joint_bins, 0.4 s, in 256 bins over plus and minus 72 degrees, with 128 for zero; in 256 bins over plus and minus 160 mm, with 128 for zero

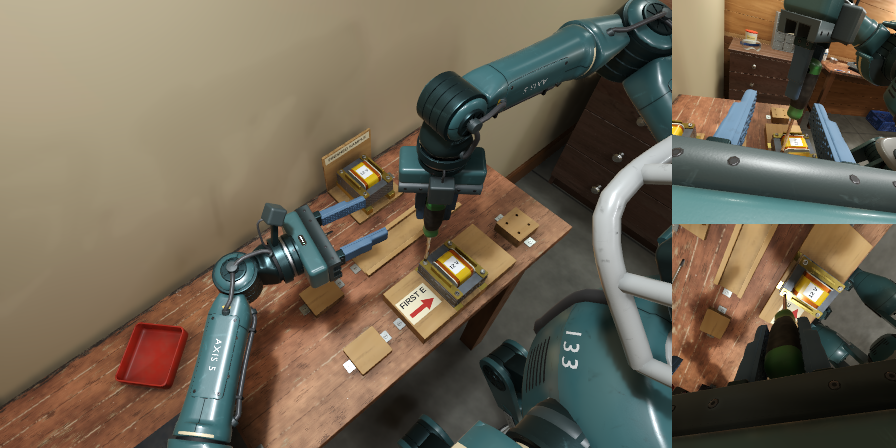R joints 113 18 -87 101 -67 96 -52, 377 -14 231, 0 0 -100, -70 -72 0, 29. L joints 76 56 -77 102 -12 57 -85, 423 78 246, -19 -98 -4, -98 19 0, 56. Torso joints 292. Base. Camera 143 298 787, 47 -28 -84, -61 -78 -9

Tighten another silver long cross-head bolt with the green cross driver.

119 126 138 127 121 135 43 1 128 128 128 128 128 128 128 130 129 128 128 128
